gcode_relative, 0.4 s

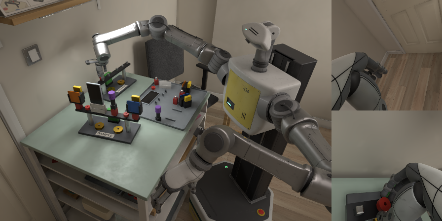R 665 -629 140, -1 0 -100, 1 -100 0, 28, tips 15 29 133, 26 73 135, 7 74 135, -11 43 65. L 603 340 233, 0 0 -100, -100 0 0, 104, tips 9 10 133, 25 -112 135, 6 -113 135, -11 -113 131. Base. Camera 784 713 872, -30 -74 -61, -93 38 0

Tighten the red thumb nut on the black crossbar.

T1 G91 G1 X0.3 Y1.3 Z-1.3 A0.4 B0.1 C45.6 S25.0
T1 M100 (thumb) 1.1 4.0 0.3
T1 M100 (index) 0.0 -4.4 0.0
T1 M100 (middle) 0.0 -4.3 0.0
T1 M100 (ring) 0.0 -0.1 5.0
T2 G91 G1 X0.0 Y-0.3 Z0.1
